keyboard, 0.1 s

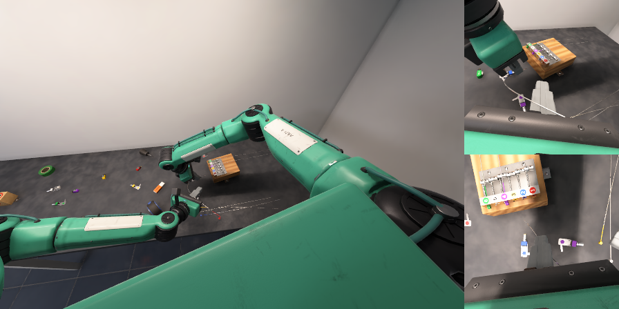R -174 680 390, 35 93 13, 34 0 -94, 0. L -146 636 300, 31 47 83, 93 0 -36, 0. Base. Head -22 51. Camera 750, 0 78 62, 100 0 0

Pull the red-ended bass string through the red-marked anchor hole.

R> d1 f4
